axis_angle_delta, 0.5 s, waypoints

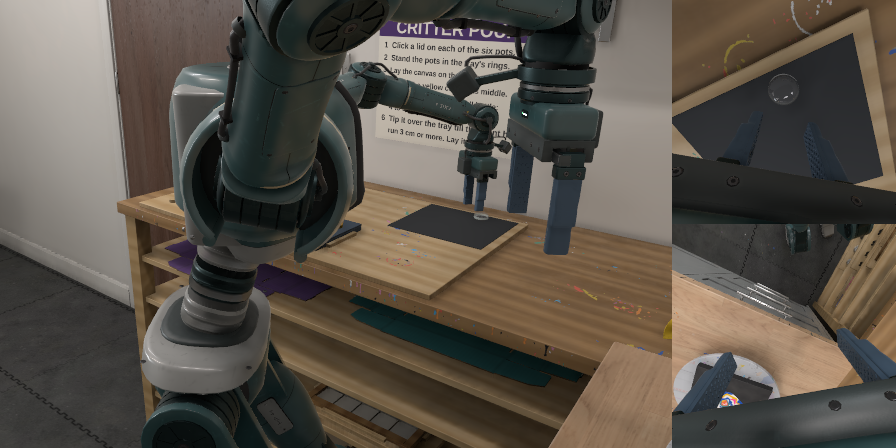R 324 -261 302, 0 0 -100, 0 100 0, 110. L 477 567 58, 0 -1 -100, 26 -97 1, 47. Base. Camera 108 -835 500, 2 94 -34, 100 -2 2

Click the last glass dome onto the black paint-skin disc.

right position: 0.0 0.0 0.0
left position: 3.2 1.7 -0.8; rotation: 0.22 -0.10 0.97 2.1
base: 0.0 0.0 0.0
